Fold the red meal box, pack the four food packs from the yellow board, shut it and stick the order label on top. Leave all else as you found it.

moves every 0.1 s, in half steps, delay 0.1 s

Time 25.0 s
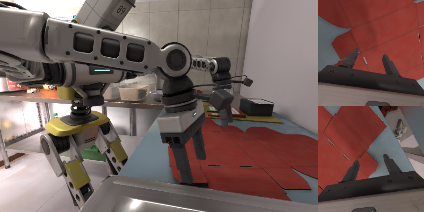C514 R519552319526596493445508417069e434489315 L565552386517596479442492419068e532493466

hold
hold
hold
R501498506500484500500 L462500519500486500500
R502498511500470500500 L423498536500470500500
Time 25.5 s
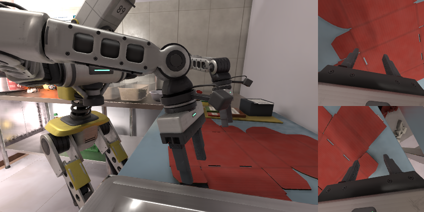C514 R519552319526596492447508416069e434489315 L564552387517596479443492418068e532492468

R501498513500466500500 L408496543500466500500
R499498512500464500500 L410498544502466501500
R499498512500464500500 L410500544502466501500
R499498512500466500500 L408498543500464500500e493478520
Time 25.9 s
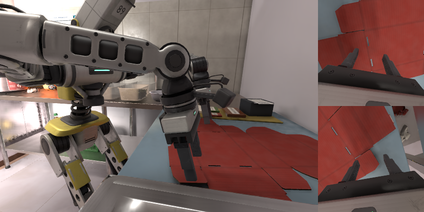C514 R519551322527596500471508405069e433491314 L544551396522596484466492406068e531488477

R499502512500466500500 L408498543500464500500
R499506512500466500500 L412500540502468501500
R500514510500476500500 L431514532500474503500
R500522510500486500500 L452526520500482503500
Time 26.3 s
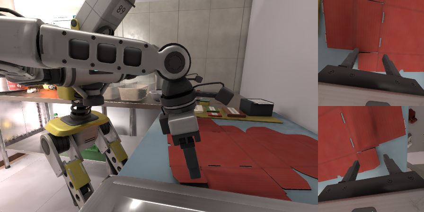C514 R519552325526596506496508400069e433493314 L525551405526596490490492401068e530485479

R501518506 L474520509502490501500
R500506500500498500500
L500500500
hold
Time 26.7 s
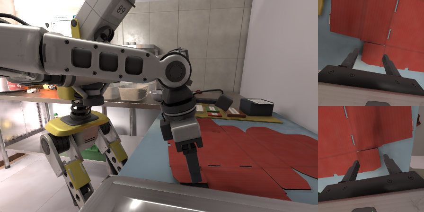C514 R519555326526596507500508400069e433494314 L520555407526596492496492400068e531486477

R500502500 L500502500
R499516502 L500516497
R499530504 L499530494
R499532504 L497532493
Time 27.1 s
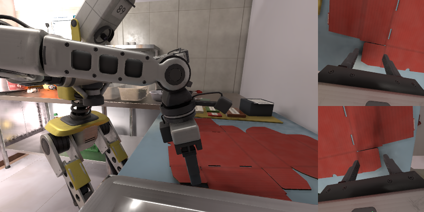C514 R519558326526596507500508400069e434495313 L520558406526596492496493400068e531488476

R500524507 L499524492
R501512513e503498502 L498512489
R500502514e503494502 L500502486
R501488513e503492502 L499488487
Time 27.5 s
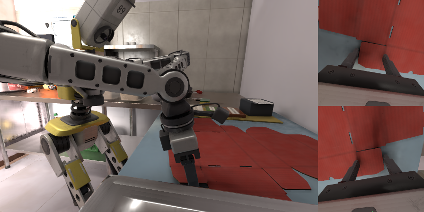C514 R519561328526596507500507400069e434496314 L520561404525596492496493400069e532489473

R499478512e499486502 L501476488
R500468517 L500468486e494476491
R501466523 L500466480e495476489
R501468526 L499466474
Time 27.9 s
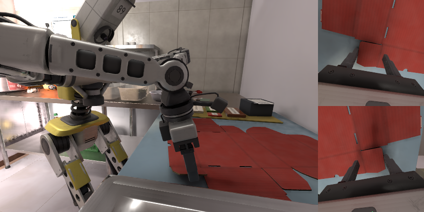C514 R519555330526596506499507400070e434492314 L520555402526596493497494400070e531485471

R501472530504498501500 L498470472496502499500
R500472534513496499500 L499470467487504501500
R500472534522492501500 L499470467477506501500
R498472533527492500500 L499470467473508500500
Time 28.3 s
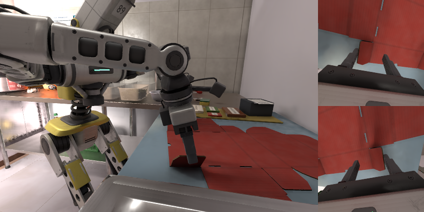C514 R519549337526595515502515401069e434491314 L520549395525595484494485401069e530484471

R499474536530492499500 L496474465470508501500
R498478538533492499500 L496480460467508501500
R498488540530492499481 L497488459470508501481
R499506539520494500500 L501504461480506500500
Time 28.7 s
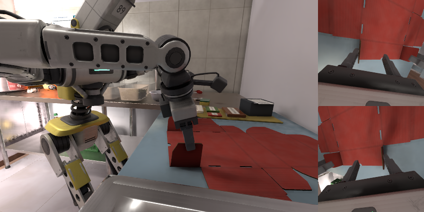C514 R518544345525589538508537407069e433495313 L519544387523589462489463408064e531486475

R502522536510496500461 L500522466490502500466
R504536532 L502538470
R505548528 L503548472e505520469
R503558524 L501556474e503520465
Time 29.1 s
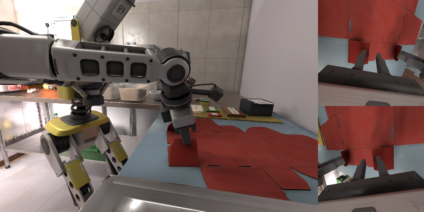C514 R519551352524587542510541409030e435499314 L519551380523588458488459409030e532490470

R501556523 L500554476
R500534514 L499534487
L500512497
R499508504 L500510497
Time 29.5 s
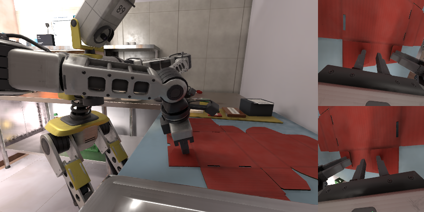C514 R519558355525588541510540409030e436502314 L519558377523588458488460409030e532493466

hold
R498508506 L498508499499502502500
R489508512503506502500 L493508503499506502500
R477508518503512502500 L486508510499512502500
R461508526503516502500 L477510518499518502500
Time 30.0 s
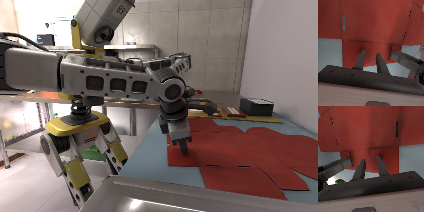C514 R517558356527588540505540409031e434501313 L518558378521588457484459410030e532493467

R452508532503522502500 L474510523499524502500
R450508536503524502500 L471510526502526501500
R452508537503524502500e471476489 L471508526502526501500
R453510535502526504500 L473508525499526502500
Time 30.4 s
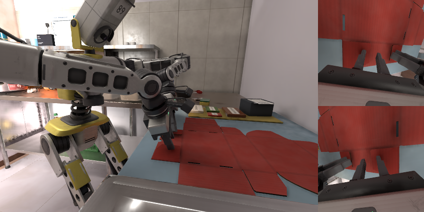C514 R508558362534587535489540409030e426496310 L512558384513588454467460414030e532494474

R453510535502526504500 L474508523499526502500
R454508536503524502500 L475510521500526503500e497500522
R457508536503524502500 L475510521500526503500
R457508536503526502500 L475508521499526502500
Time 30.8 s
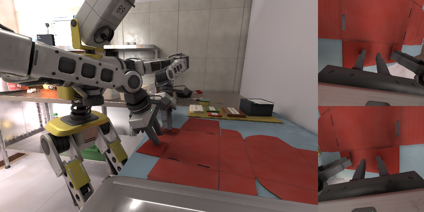C514 R498558368540588527472540413030e423491309 L507558389504588452451460422030e532493480

R461508534503526502500 L476508520499524502500
R467510528503520502500 L481508516500520503500
R478508521503514502500 L486510510500516503500
R488508513e504500501 L491508506
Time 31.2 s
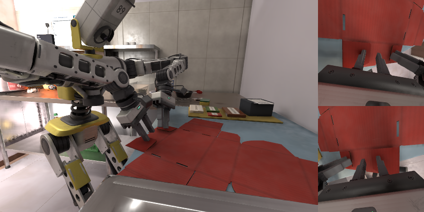C514 R492558374544588521459540418030e423490309 L504558392497588452440460431030e531494484

Re503498500
hold
hold
R498458499503500502505 L502458504500500503506
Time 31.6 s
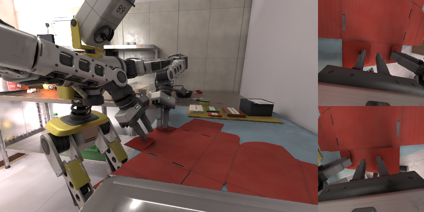C514 R491558374544588521458540418030e423489310 L504558392496588452439460431030e531494485

R498410489502502501515 L511410505502500501516
R506392467497502500500 L531392505501500498500e484454526
R516408447495502504513 L552408503505500496529e486460517
R534444421491504509500e482476502 L584444499510498493500e493476500
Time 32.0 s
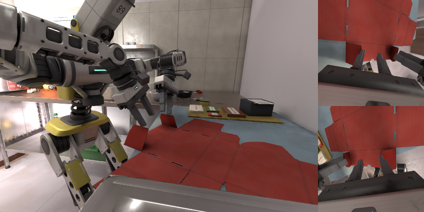C514 R492538368542589519456538418058e416481310 L510538394497589454439462430059e528485489

R547476400487506511511e500490503 L608478494514496490510e503488482
R553496391485506511500e515500503 L620498490517494490500
R553506391483504510500e525504506 L621506488517494490500
R556518395483504510500e539506511 L618516483517494487500
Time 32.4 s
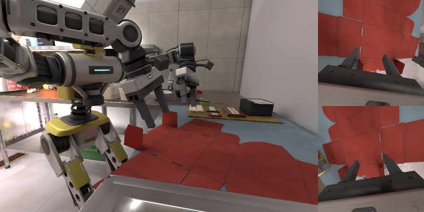C514 R503535345535593508451526417069e418480310 L535535392505593465440474424069e529484483

R560528398482506512500 L616528479517494487500
R563538402482506512500 L614538478517494487500
R560544410483506510500 L607544478514494488500
R541558436488504506500 L573558484510496490500
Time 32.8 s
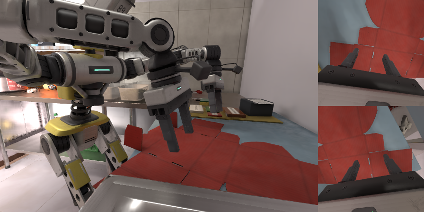C514 R516543324527596495446511417069e431484314 L560543387514596476441489420069e531486469

R522564466492502501500 L540566492
R507544487 L515544496502500497500
hold
R500500500
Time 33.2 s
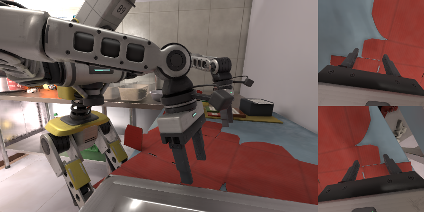C514 R519552319526596492445508417069e434488315 L565552386516596479442492419069e532491465

hold
hold
hold
R502528504 L498528499
R504552505 L498552496
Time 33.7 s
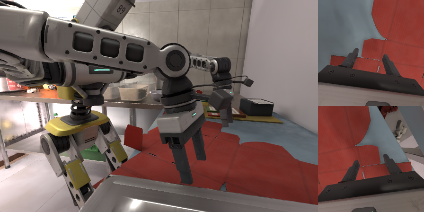C514 R519552319526596492445508417069e434489315 L565552386517596479442492419069e532491465

R504552505 L497552493
R502532504500502500500 L496532495
R504516508 L495516494
R507506510 L493506490
